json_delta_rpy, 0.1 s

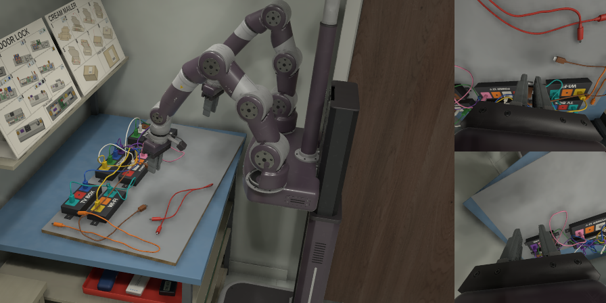R 340 -234 209, 15 -5 -99, 31 95 -1, 36. L 455 114 137, 15 -6 -99, 35 94 0, 15. Base. Camera -17 1504 1074, 13 -85 -51, -98 -19 6

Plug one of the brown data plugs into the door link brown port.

{"right": {"position": {"x": 1.4, "y": 7.4, "z": -0.2}, "rotation": {"roll": 0.5, "pitch": 1.3, "yaw": -3.4}}, "left": {"position": {"x": -2.8, "y": -3.9, "z": 0.4}, "rotation": {"roll": -0.5, "pitch": -0.8, "yaw": -3.7}, "grip": 0.10}}
